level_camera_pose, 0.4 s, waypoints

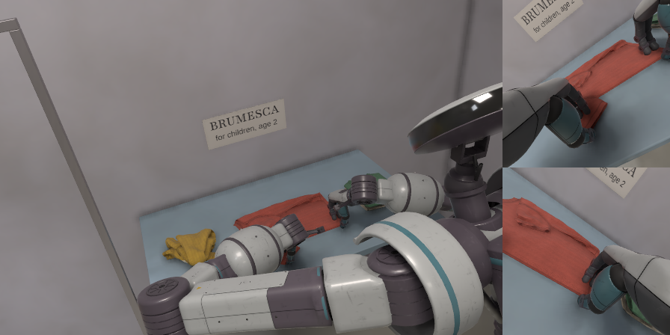R 199 1008 1180, -2 100 7, -33 -7 94, 28, tips 22 34 153, 29 83 154, 6 82 154. L -15 1008 1027, -2 100 6, 33 6 -94, 34, tips 22 -31 153, 30 -85 155, 6 -85 155. Base. Camera 1030, -7 53 85, 99 13 0
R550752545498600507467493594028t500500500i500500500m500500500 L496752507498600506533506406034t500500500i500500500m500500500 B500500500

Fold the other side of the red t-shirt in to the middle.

R549752546498600507467493594014t500508500i500493500m500492500 L496752508498600506533506406019t500494500i500508500m500508500
